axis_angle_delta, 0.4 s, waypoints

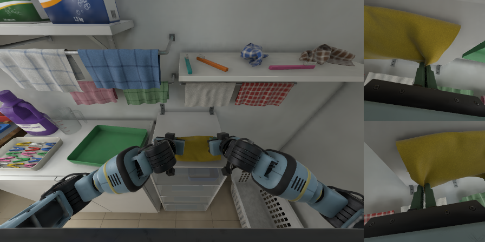R 492 -141 964, 76 16 -63, -21 98 0, 6. L 493 37 963, 77 -10 -63, 14 99 1, 2. Base. Head 0 43. Camera 151 0 1398, 73 0 -68, 0 -100 0

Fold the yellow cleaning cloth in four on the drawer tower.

right position: 2.6 0.0 -2.7; rotation: -0.21 0.98 -0.01 6.6; gripper: 0.7
left position: 2.6 0.0 -2.7; rotation: 0.15 0.99 0.00 6.5; gripper: 0.0
base: 0.0 0.0 0.0
